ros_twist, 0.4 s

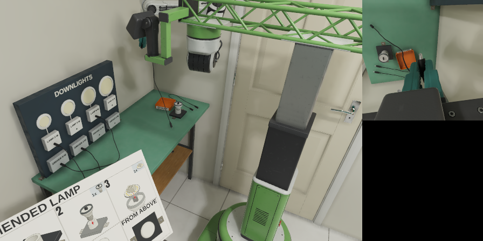R 777 -140 515, 21 2 -98, 94 27 20, 11. Base. Camera -165 960 961, 44 -71 -55, -84 -54 2

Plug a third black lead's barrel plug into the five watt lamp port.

twist: {linear: {x: 0.045, y: 0.134, z: 0.103}, angular: {x: 0.18, y: -0.21, z: -0.56}}
gripper: {position: 0.000}
cmd_vel: {linear: {x: 0.000, y: 0.000}, angular: {z: 0.000}}
